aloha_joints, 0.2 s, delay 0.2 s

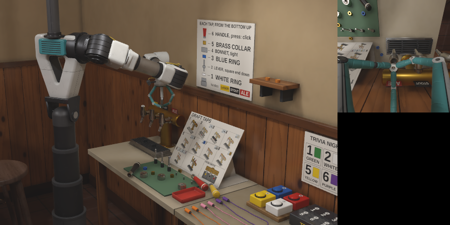R joints 60 39 -65 98 67 -97 24, 597 -207 251, 0 0 -100, 88 48 0, 16, tips 0 -15 167, 12 6 168, -13 7 167. Torso joints 528. Base. Camera -1595 -1310 882, 87 42 -25, 43 -90 0
[1.046, 0.688, -1.139, 1.714, 1.176, -1.698, 0.417, 0.09, 0.000, -0.015, 0.167, 0.012, 0.006, 0.168, -0.013, 0.007, 0.167, 0.528, 0.000, 0.000, 0.000]

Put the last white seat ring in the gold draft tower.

[1.010, 0.675, -1.158, 1.679, 1.139, -1.651, 0.401, 0.01, 0.000, -0.012, 0.166, 0.009, 0.004, 0.166, -0.011, 0.006, 0.166, 0.528, 0.000, 0.000, 0.000]
